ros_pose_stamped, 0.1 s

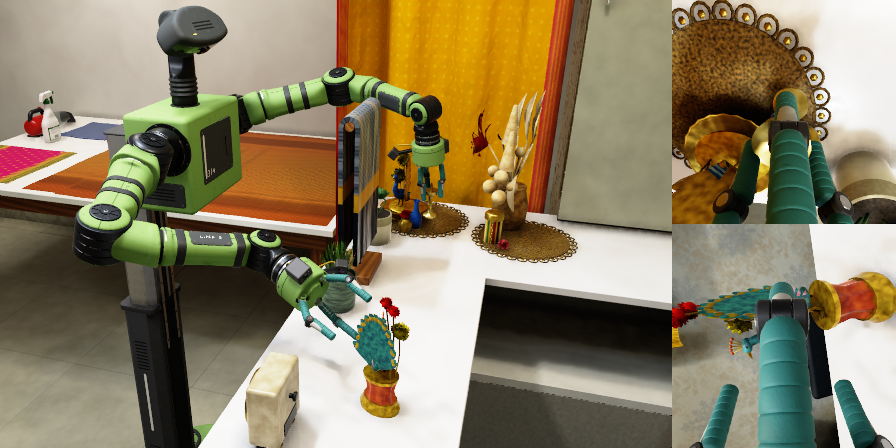R 586 -445 127, 87 -41 -28, -43 -35 -83, 88. L 614 253 118, 10 14 -99, 43 -90 -8, 39. Camera 813 -1314 694, -26 88 -39, 96 28 0
right_pose: {position: {x: 0.5863, y: -0.4454, z: 0.1274}, orientation: {x: -0.588, y: 0.541, z: -0.573, w: 0.180}}
right_gripper: {position: 0.0881}
left_pose: {position: {x: 0.6139, y: 0.2532, z: 0.1179}, orientation: {x: -0.973, y: -0.215, z: -0.063, w: 0.057}}
left_gripper: {position: 0.0391}

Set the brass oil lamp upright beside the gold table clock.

right_pose: {position: {x: 0.5858, y: -0.4462, z: 0.1273}, orientation: {x: -0.588, y: 0.541, z: -0.573, w: 0.180}}
left_pose: {position: {x: 0.6092, y: 0.2466, z: 0.1379}, orientation: {x: -0.981, y: -0.168, z: -0.076, w: 0.062}}
left_gripper: {position: 0.0196}
